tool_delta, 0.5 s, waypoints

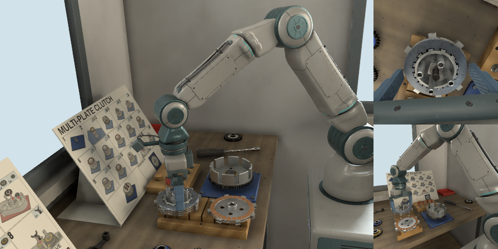R -53 508 848, 0 100 0, -14 0 99, 110. Base. Camera 1402, -2 35 94, 100 6 0

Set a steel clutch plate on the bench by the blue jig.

R500500505500500500500 B500500500
